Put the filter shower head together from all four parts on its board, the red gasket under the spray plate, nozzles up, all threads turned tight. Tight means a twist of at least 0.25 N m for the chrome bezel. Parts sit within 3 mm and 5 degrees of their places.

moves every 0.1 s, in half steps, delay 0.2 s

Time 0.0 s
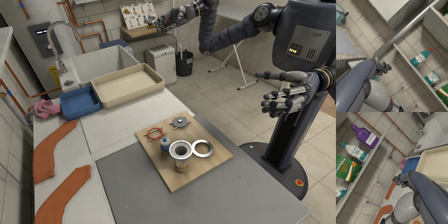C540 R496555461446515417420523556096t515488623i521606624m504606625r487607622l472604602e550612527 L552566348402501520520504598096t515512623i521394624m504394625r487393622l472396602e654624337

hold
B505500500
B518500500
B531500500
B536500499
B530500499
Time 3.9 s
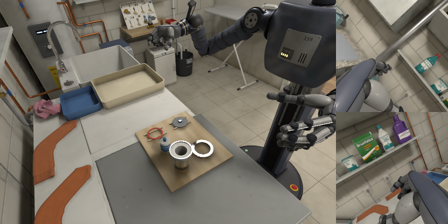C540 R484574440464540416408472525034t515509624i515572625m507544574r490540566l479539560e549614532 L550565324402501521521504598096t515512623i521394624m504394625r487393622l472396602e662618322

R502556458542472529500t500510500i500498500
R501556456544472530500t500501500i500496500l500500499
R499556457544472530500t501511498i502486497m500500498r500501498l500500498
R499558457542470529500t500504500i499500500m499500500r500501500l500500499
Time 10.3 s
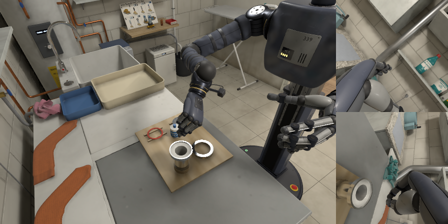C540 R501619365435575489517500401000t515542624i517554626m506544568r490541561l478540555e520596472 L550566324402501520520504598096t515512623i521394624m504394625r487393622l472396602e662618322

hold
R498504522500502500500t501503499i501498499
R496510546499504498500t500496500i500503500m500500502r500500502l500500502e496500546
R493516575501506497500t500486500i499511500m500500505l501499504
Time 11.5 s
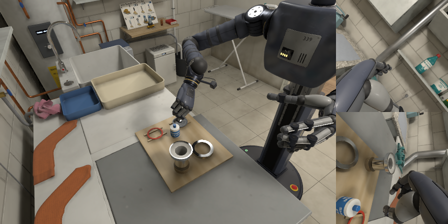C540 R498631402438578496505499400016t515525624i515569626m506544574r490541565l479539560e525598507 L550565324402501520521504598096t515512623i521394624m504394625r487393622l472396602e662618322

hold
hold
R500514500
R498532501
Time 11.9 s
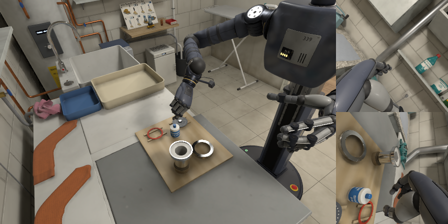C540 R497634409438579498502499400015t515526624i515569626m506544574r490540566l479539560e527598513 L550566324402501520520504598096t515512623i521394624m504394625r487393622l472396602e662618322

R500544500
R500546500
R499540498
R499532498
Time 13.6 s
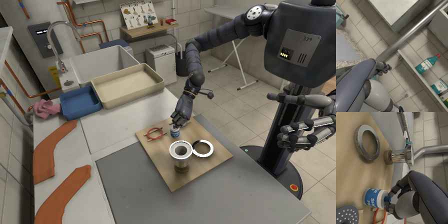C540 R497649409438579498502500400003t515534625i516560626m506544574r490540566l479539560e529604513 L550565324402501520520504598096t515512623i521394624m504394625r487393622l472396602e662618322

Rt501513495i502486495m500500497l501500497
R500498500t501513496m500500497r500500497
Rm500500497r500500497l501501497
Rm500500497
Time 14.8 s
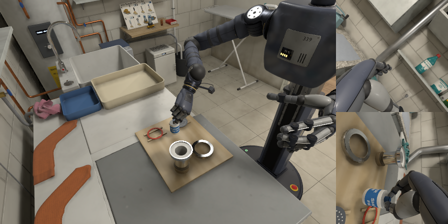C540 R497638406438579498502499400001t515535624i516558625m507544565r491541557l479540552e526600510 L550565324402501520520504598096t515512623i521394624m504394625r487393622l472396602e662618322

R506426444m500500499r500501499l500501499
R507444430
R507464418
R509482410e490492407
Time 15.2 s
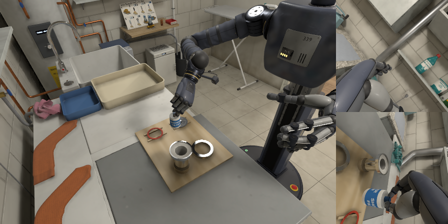C540 R498619394438579498502499400002t515535624i516558625m507545563r490542556l478542551e520595494 L550565324402501520520504598096t515512623i521394624m504394625r487393622l472396602e662618322

R508494408e495492409
R507504418
R508510432
R505516451
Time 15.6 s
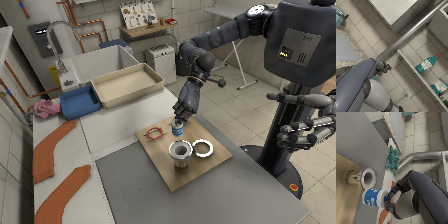C540 R500616377439579499502500400002t515535624i516558625m507545562r490542556l478542551e519594479 L550565324402501520520504598096t515512623i521394624m504394625r487393622l472396602e662618322

R504520470
R502514487
hold
hold
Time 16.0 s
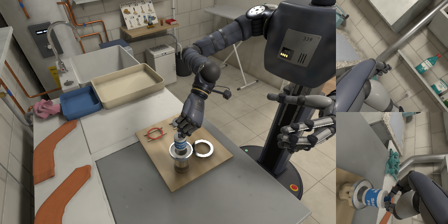C540 R501620365439579499502500400002t515535624i516558625m507545562r490542556l478542551e521596467 L550566323402501520520504598096t515512623i521394624m504394625r487393622l472396602e662618322

R500508500
R500518500
R498522501
R498520501
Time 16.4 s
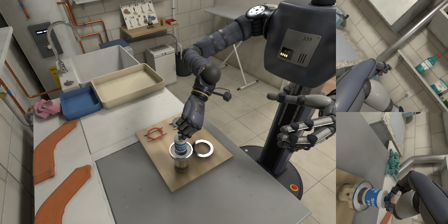C540 R501621365438579498502500400002t515535624i516558625m507545562r490542556l478542551e522597467 L550565324402501520520504598096t515512623i521394624m504394625r487393622l472396602e662618322

R500518500
R501522502
R501534502
R500546500
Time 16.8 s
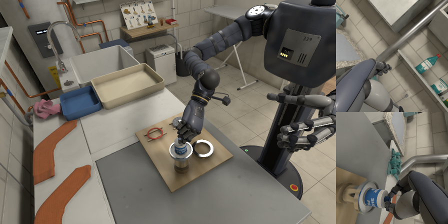C540 R501625365438579498502500400002t515535624i516558625m507545562r490542556l478542551e522599468 L550566324402501520520504598096t515512623i521394624m504394625r487393622l472396602e662618322

R502546499
R500542500
R500532500
R501524502t500510497i501490497r500501500
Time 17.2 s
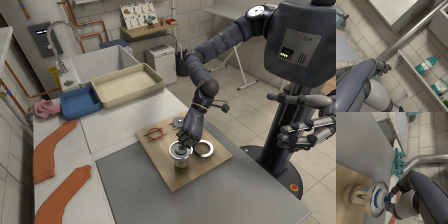C540 R501634365439579498502500400002t515535624i516558625m507545562r490542556l478542551e524603469 L550566324402502520520504598096t515512623i521394624m504394625r487393622l472396602e662618322

R501512502t500503499i500497499r500501500
R500504500t500499500i500501500r500499500
R500500500t500498500i500502500r500499500
Rt500498500i500502500
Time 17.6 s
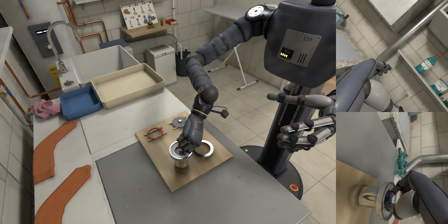C540 R501640365438579498502500400002t515535624i516559625m507545562r490543556l478542551e525606469 L550566324402501520520504598096t515512623i521394624m504394625r487393622l472396602e662618322

hold
hold
R500490500
R499476503
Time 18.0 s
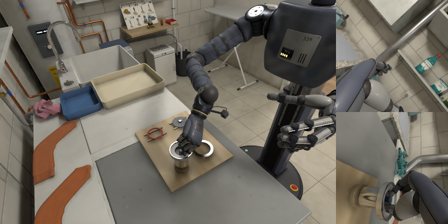C540 R501640365438579498502500400006t515532624i516561625m507545562r490542556l478542551e525606469 L550565324402501520520504598096t515512623i521394624m504394625r487393622l472396602e662618322

R497464506m500500502r500500501l500499501
R494460510t500499500i500501500r500499502l500499503
R494464510m500500505r500499506l501497504
R496474509m500497506r500499504l501498505
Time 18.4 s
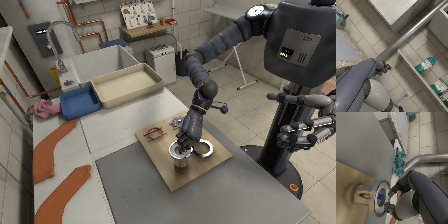C540 R501634366438579498502499400006t515532624i516562625m507545563r490542557l478541551e524604469 L550565324402501520520504598096t515512623i521394624m504394625r487393622l472396602e662618322

R498486505t500499500m499499507l500499503
R499496503r500500502l500500502
Rm500501504l500500502
Ri499500500r500500502
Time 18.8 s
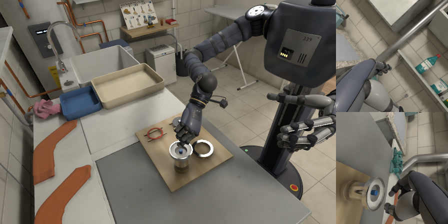C540 R500630367438579498502499400007t515531624i516563625m506543570r490541561l478539556e523601471 L550565324402501520520504598096t515512623i521394624m504394625r487393622l472396602e662618322

Ri499501500m500500502r500500502
Rt500495501i499507501r500500502
Rt500483503i499520502r500500502
Rt500469501i499533500l501500501
Rt500465498i500531498r500500501
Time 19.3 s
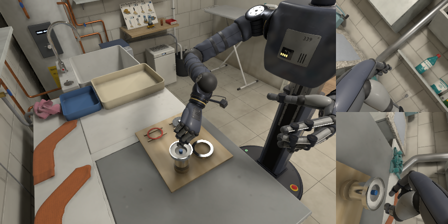C540 R500630367438579498502500400009t515530624i515565626m506543574r490541564l478539558e523601471 L550565324402501520520504598096t515512623i521394624m504394625r487393622l472396602e662618322

Rt500473496i501523496l500500501
Rl500500501
hold
hold
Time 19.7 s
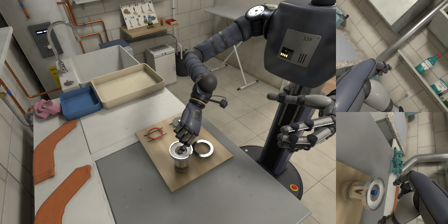C540 R500630367438579498502500400067t515491624i515603624m506543574r490541566l479539559e523601471 L550565324402501520520504598096t515512623i521394624m504394625r487393622l472396602e662618322

hold
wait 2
R496502509498504497500t500510502i500496502e498496508
R492504518496510493500t500516501i500488502
R485508531494516490500t500516498i500488502
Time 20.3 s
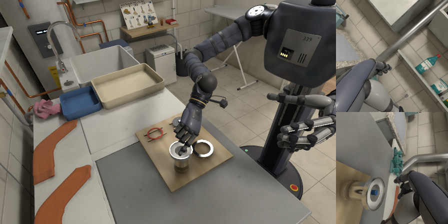C540 R500630368439579499501499400070t515489623i515605624m506543574r490541566l479539559e522601471 L550565324402501520520504598096t515512623i521394624m504394625r487393622l472396602e662618322

R480512543492520486500t500512493i500491500
R475512553491526484500t501512485
R473516558490530483500t501510486
R474516560489530481500t501511489i500494489
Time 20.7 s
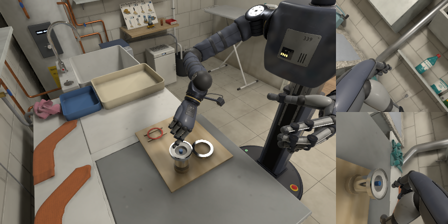C540 R496632375446584502488495401044t515508620i515590627m506543574r490541566l479539559e523602476 L550565324402501520520504598096t515512623i521394624m504394625r487393622l472396602e662618322

R472516561491530480500t502514495i500490485
R471516562491530480500t502515498i501490483
R472518561489532481500t501511500i501491491
R472520561489532481500t500507500i501490496e506502544
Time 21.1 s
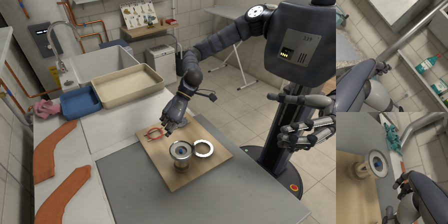C540 R490636390463593507462491408020t517526606i516579611m506543574r490541566l479539559e524606488 L550565324402501520520504598096t515512623i521394624m504394625r487393622l472396602e662618322

R472522561491530480500t500501500i501490499
R473528558491530480500t500499500i502488500
R474534556489530481500t499495500i500498500
R476538552489530481500t500503497i501493497m500500498r500500498l500500498
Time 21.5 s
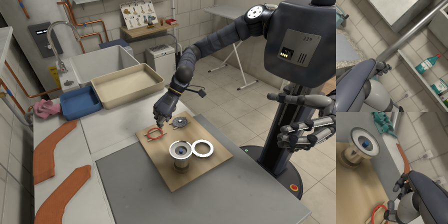C540 R484642404479598507440493421008t518531606i517567608m506543574r490541566l479539559e526607498 L550565324402501520520504598096t515512623i521394624m504394625r487393622l472396602e662618322

R479542548489530481500t500501500i500497500m500500501r500500501l501500500
R481542540491526484500t500502501m500500501r500500501l500500501
R485538531495522487500t501502499i501497499m500500501r500500501l500500501
R490528519497516490500t501511494i502489494m500500497r500500497l500500498
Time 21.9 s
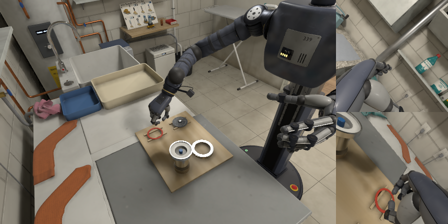C540 R479651414494600502423497436006t517532606i518562608m506543574r490541566l479539559e529610504 L550565324402501520520504598096t515512623i521394624m504394625r487393622l472396602e662618322

R494518510496510493500t500500499i500498499m500501500r499500500l500501500
R498508505t500504499i500495499m500500498r500500498l500501499
R499502503500502500500t500495504i499506504m500500502r500500502l500500501
hold
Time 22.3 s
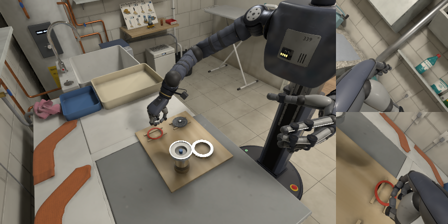C540 R478656417500600500418500443000t518536604i519557605m506544573r490541565l479540559e530611505 L550566324402501520520504598096t515512623i521394624m504394625r487393622l472396602e662618322

Rt500496502
R500504500
R500520500
R500536500
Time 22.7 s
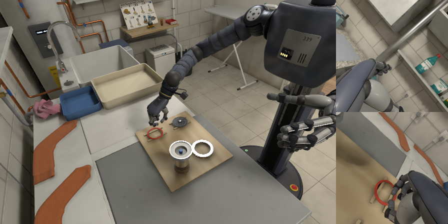C540 R478656417500600500418500443004t518533606i518561608m506543574r490540566l478539559e530611505 L550565324402501520520504598096t515512623i521394624m504394625r487393622l472396602e662618322

R500542500
R502540499
R502530499
R500518500
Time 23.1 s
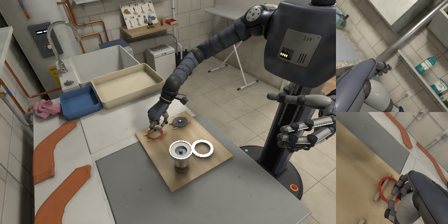C540 R478664417500600500418500443004t518533606i518561608m506543574r490540566l478539559e532614504 L550565324402501520520504598096t515512623i521394624m504394625r487393622l472396602e662618322

hold
R500502500
Rt500504500i500496500
Rt500505500i500495500
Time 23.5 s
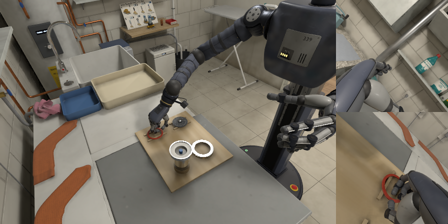C540 R478667417500600500418500443004t518533606i518561608m506543574r490540566l478539559e533615504 L550565324402501520520504598096t515512623i521394624m504394625r487393622l472396602e662618322

Ri501495500
Ri501495500
Ri501495500
Rt500496500i500499500
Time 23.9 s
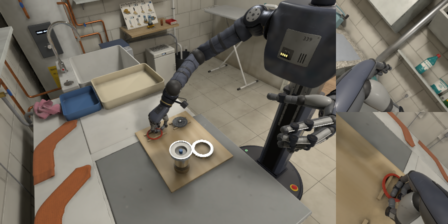C540 R478667417500600500418500443000t518538606i519556608m506543574r490540566l478539559e533615504 L550565324402501520520504598096t515512623i521394624m504394625r487393622l472396602e662618322

Rt500499499i500498498m500500499r500500499l500500499
Rt500502499i500497498m500500497r500500497l501500498
Rl501500497
Rm500500497r500500497
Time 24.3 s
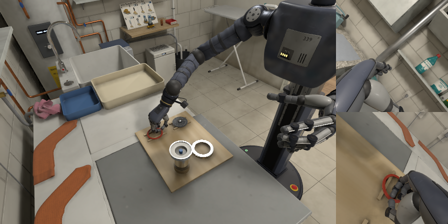C540 R478667417500600500418500443000t518536606i519553607m506543573r490540565l479539558e533615504 L550565324402501520520504598096t515512623i521394624m504394625r487393622l472396602e662618322

Rm500500497r500500497l500501498
Rm500500497
Rr500501498l500501498
hold
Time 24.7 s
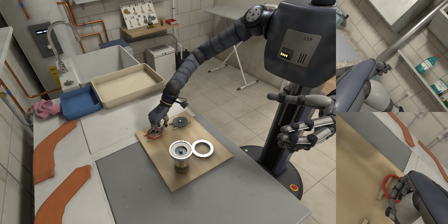C540 R478667417500600500418500443000t518536606i519553608m507543569r490540561l479540555e533615504 L550565324402501520520504598096t515512623i521394624m504394625r487393622l472396602e662618322

R500490500
R502478499
R503466494500498500500
R508460486500496500500e487482498
R512448480500494500500
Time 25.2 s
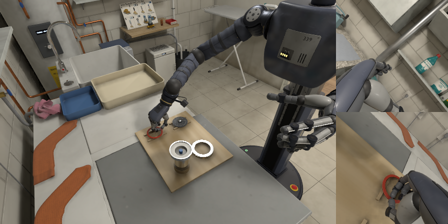C540 R478664417500600500418500443000t518536606i519553608m507543568r490541560l479540554e532614504 L550566324402501520520504598096t515512623i521394624m504394625r487393622l472396602e662618322

R515440473500492500500
R516438471500490500500
R516438471500492500500
R517440470500492500500
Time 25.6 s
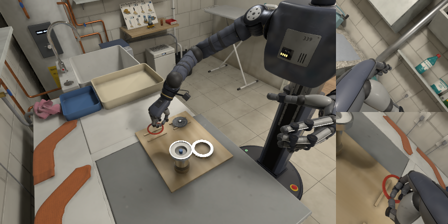C540 R481653413500600500420500440000t518536606i519553608m507543568r490541560l479540554e529611503 L550565324402501520520504598096t515512623i521394624m504394625r487393622l472396602e662618322

R522442465500492500500
R526450456499492498500
R530458447500490500500
R538470433500490500500
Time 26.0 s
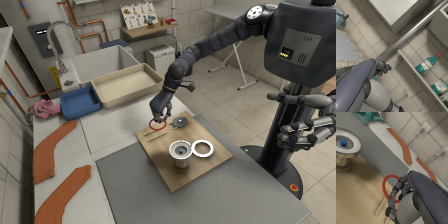C540 R485640406499600500424499435000t518536606i519553608m507543568r490541560l479540554e526607498 L550565324402501520520504598096t515512623i521394624m504394625r487393622l472396602e662618322

R543482421500490500500
R546492417500488500500
R547498419500488500500e499498432
R543506426500490500500e503500439
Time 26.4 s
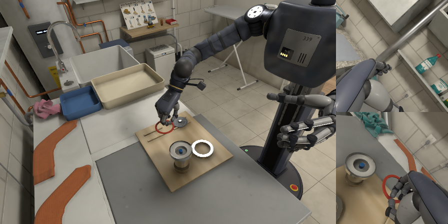C540 R493633391500600500429499429000t518536606i519553608m507543568r490541560l479540554e524607486 L550565324402501520520504598096t515512623i521394624m504394625r487393622l472396602e662618322

R536512437498492501500e508504448
R526516456498494501500
R517518472500496500500
R508514486500498500500
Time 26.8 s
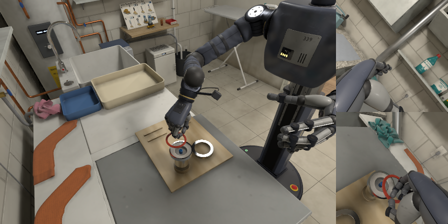C540 R503634375500600500435500424000t518536606i519553608m507543568r490541560l479540554e525607472 L550565324402501520520504598096t515512623i521394624m504394625r487393622l472396602e662618322

hold
hold
hold
R500506500500500496500
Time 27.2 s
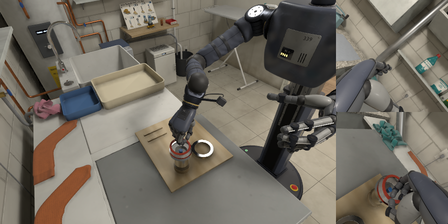C540 R505637371499600500437499423000t518536606i519553608m507543568r490541560l479540554e527608469 L550565324402501520520504598096t515512623i521394624m504394625r487393622l472396602e662618322

R502512499502500492500
R501512497502500492500
R499510498502500495500
R500510500501500497500
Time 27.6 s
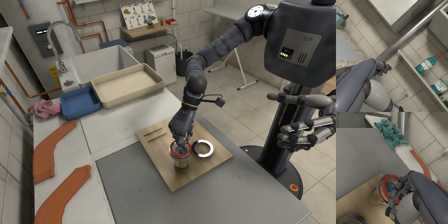C540 R505639371504600501437503423000t518536606i519553608m507543568r490541560l479540554e527608468 L550566324402501520520504598096t515512623i521394624m504394625r487393622l472396602e662618322

R501508502
R500504500
hold
R500500500
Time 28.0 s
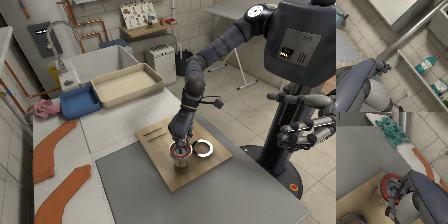C540 R506641371505600501437504423000t518536606i519553608m507543568r490541560l479540554e527609468 L550565324402501520520504598096t515512623i521394624m504394625r487393622l472396602e662618322

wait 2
Rt500501500i500499500
Rt500499500i500501500
Rt500497500i500502500
Rt500496501i499504500
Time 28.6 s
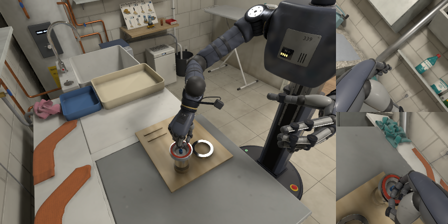C540 R505641371505600501437504423000t518536607i519553608m507543568r490541560l479540554e527609468 L550565324402501520520504598096t515512623i521394624m504394625r487393622l472396602e662618322

Rt500497500i499507500m500500502r500500502l500500502
Rm500499503r500499503
Rm500500505r500498503
R500498500m500500502r500499503l500500502
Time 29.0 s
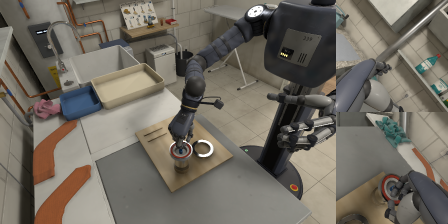C540 R505641371505600501437504423003t517533607i518559608m507543569r490541561l479540555e527609468 L550565324402501520520504598096t515512623i521394624m504394625r487393622l472396602e662618322

R500482500m500500502
R500466500m500501502l500500502
R500458500r500500501
R503462501
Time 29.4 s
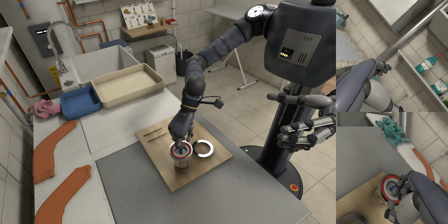C540 R505638371505600501437504423004t517533606i518561608m507543573r491540565l478540557e527607467 L550566324402501520520504598096t515512623i521394624m504394625r487393622l472396602e662618322

R503476501l501499501
R500492500
Rl500499501
hold
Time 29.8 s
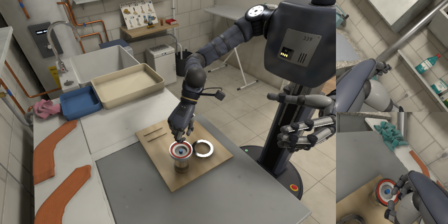C540 R506632371505600501437504423005t517533606i518561608m507544574r491540566l479540559e526605467 L550565324402501520520504598096t515512623i521394624m504394625r487393622l472396602e662618322

R499500503t500496500i500504500
R501502518502496503500t500491501i499509500
R500506537504490511500
R498510563506482519500t499495500
R497512584509476525500
